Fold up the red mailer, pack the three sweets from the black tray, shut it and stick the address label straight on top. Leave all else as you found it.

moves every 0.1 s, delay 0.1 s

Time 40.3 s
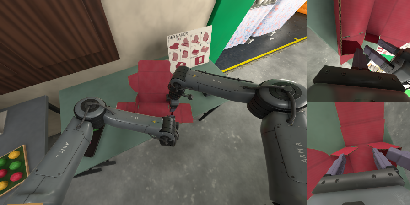C562 R529665330500600505501505400069e583569285 L527662309525565571503426567000e439591287 E500562

R500517493 L453491509502513508500e448456505
R500516496495500500500 L453496515502514508500e444454499
L453498516501514508500
L452498515501514508500
L452498511501514507500e443478480
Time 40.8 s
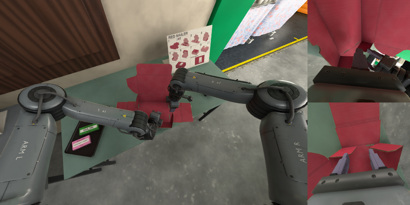C562 R529668328501600503501503400060e582570286 L502658315533567566530426560000e410569285 E500562

L452499508501514507500e436498470
L451501506501514507500e434513463
L450502505501514508500e442512461
L450502504502514508500e451507460
L450503505502514507500e458505459
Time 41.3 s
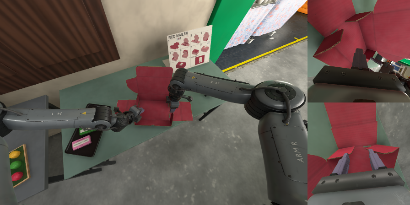C562 R529668328500600501501501400059e582570286 L475658320539571558554431548000e378571266 E500562

L450506504501514508500e467502463
R500508499499500501495 L450508505501514508500e472504465
L451510505502514508500
R501508499 L450511505502514508500
R503508499 L451513505501514508500
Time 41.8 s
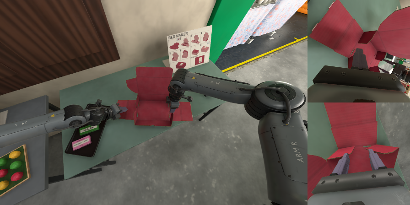C562 R529668328500600501501501400058e583571286 L448662323543575549574439528000e363573247 E500562

R506507499 L452515505501514508500e491505482
R509507499 L456522505501513507500
R509507500 L462529505501513507500
L470529505501512507500
R501505500 L479525505501509505500
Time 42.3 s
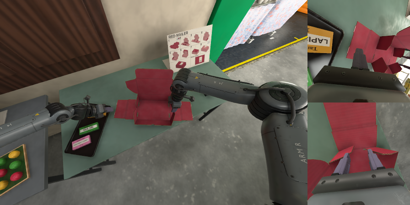C562 R532668328500600501501501400054e585571285 L424673326544581540586450506000e362575244 E500562

L489515502501504503500
L496505500
hold
L499500500500500500500
hold
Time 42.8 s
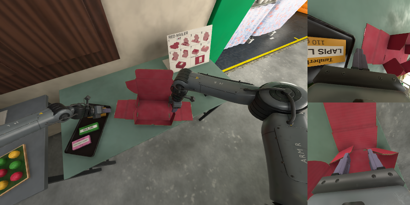C562 R533668328500600501501501400054e585571285 L420678327543582538588453500000e362576246 E500562

hold
R500503500494500500500 L505491501497493500500
R500502500489500500500 L509482503494486500500
R500500501488499500500e476496506 L511479504493484501500
R501500501489496500500 L512480504493484501500
R502499502491493500500e476495505 L513481501493484500500
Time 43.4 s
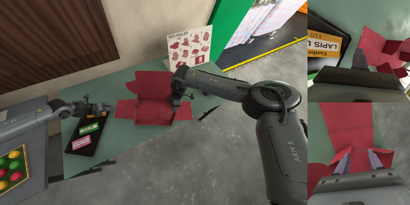C562 R533668328500599487503487401054e577570287 L424671328535585539586454522000e363573248 E500562

R502501501494490500500 L515482500493484500500
R503501501497487500500 L516484498493484501500
R504502501499487500500 L518485497493484501525
R502502501500492500500 L520487495493483500500
L520489493492483500500e516491521
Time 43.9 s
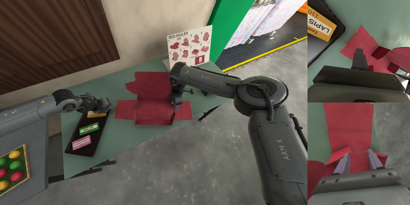C562 R535667328504598480522480405054e571568288 L433662327523590536575460553000e368569255 E500562

L520490493492483500500e518490522
L521490494493484500500e519490521
R500503500 L521490493493484500500
L521490493493483501500
L522493494492483501500
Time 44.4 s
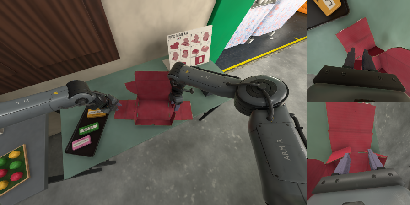C562 R535667328504598480523480405054e571567288 L444656323512595529554469578025e379564267 E500562

L524496495492484500500
L524499496493484500500
L524503497493483500500
L524506497493483500500
L523507498493484501500
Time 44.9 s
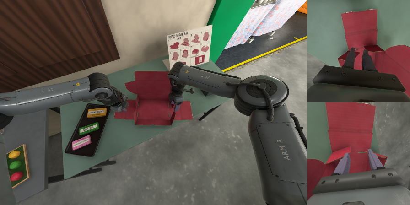C562 R535667328504598480523480405054e571568288 L457655321504598518526482595025e394564278 E500562

L523507499493485501500
L520507499494486500500e527504513
L512504499496491500500e515501507
Le505499502
hold
